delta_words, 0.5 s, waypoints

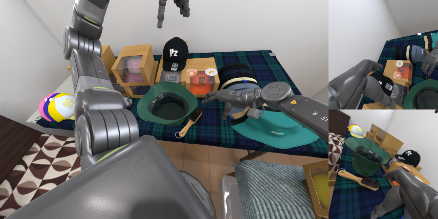R 179 465 316, -30 95 6, -66 -25 71, 96, tips 15 -12 123, 21 106 124, 4 106 125, -13 107 122, -28 104 102. L 15 137 479, 0 100 0, -81 0 -59, 96, tips 15 12 123, 21 -106 124, 4 -106 125, -13 -107 122, -28 -104 102. Camera 557, -11 81 58, 99 13 0

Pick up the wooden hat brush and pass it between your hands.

R left 43 down 49 away 6 tipnear 1t500500500 L down 1 tipaway 0
